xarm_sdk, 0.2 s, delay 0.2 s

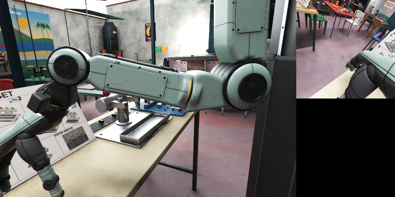R 475 119 897, -9 17 -98, 99 7 -8, 112, tips 20 -9 149, 27 122 150, 5 122 150, -16 122 145. Base. Camera 207 376 1149, 7 -96 -25, -100 -7 -4
arm.set_servo_cartesian([474.6, 118.8, 897.3, -175.2, -10.3, 93.0])
arm.set_gripper_position(828)
arm.move_thumb(19.9, -9.3, 148.6)
arm.move_index(26.9, 121.7, 150.2)
arm.move_middle(5.3, 122.1, 149.9)
arm.move_ring(-16.1, 122.3, 145.5)
base.move(0.0, 0.0, 0.0)

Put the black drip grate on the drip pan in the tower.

arm.set_servo_cartesian([474.6, 119.3, 890.6, -175.2, -10.3, 93.0])
arm.move_thumb(19.9, -9.4, 148.8)
arm.move_index(26.8, 121.7, 150.2)
arm.move_middle(5.3, 122.0, 149.9)
arm.move_ring(-16.0, 122.5, 145.4)
